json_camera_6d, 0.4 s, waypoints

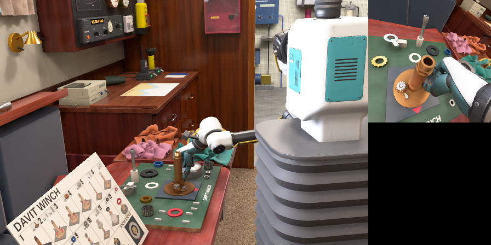R -10 198 1488, -14 98 11, -67 -17 73, 9, tips 15 29 124, 15 63 125, 6 44 68, -10 41 60, -21 40 55. Base. Camera 677, -4 -96 -28
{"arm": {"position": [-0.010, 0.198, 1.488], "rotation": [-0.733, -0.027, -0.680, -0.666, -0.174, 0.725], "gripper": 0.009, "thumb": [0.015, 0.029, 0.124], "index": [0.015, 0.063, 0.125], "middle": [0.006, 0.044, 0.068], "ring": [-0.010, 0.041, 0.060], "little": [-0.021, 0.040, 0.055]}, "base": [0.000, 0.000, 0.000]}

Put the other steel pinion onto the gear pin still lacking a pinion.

{"arm": {"position": [-0.010, 0.201, 1.489], "rotation": [-0.724, -0.026, -0.689, -0.676, -0.170, 0.717], "gripper": 0.000, "thumb": [0.015, 0.031, 0.124], "index": [0.015, 0.061, 0.125], "middle": [0.006, 0.044, 0.067], "ring": [-0.010, 0.041, 0.060], "little": [-0.021, 0.040, 0.055]}, "base": [0.000, 0.000, 0.000]}
